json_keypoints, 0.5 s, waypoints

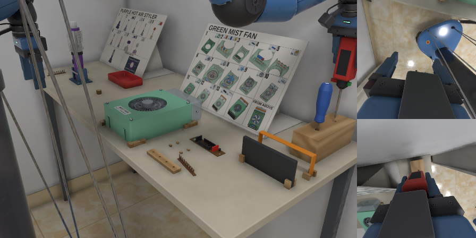R 516 -576 241, 23 -13 -97, -51 -86 0, 46. L 274 229 167, 0 0 -100, -52 -85 0, 94. Base. Camera -393 -468 451, 84 33 -42, 36 -93 0
{"right": {"points": [488.7, -560.8, 356.5, 532.7, -547.8, 240.8, 499.1, -604.8, 240.5]}, "left": {"points": [274.5, 228.7, 287.2, 244.7, 179.9, 167.3, 303.9, 277.3, 167.1]}, "base": [0.0, 0.0, 0.000]}

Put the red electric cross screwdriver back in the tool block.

{"right": {"points": [488.3, -559.1, 322.1, 528.1, -554.8, 206.5, 503.8, -596.0, 206.5]}, "left": {"points": [274.2, 229.1, 287.2, 244.5, 180.2, 167.3, 303.7, 277.6, 167.1]}, "base": [-0.1, 0.0, 0.000]}
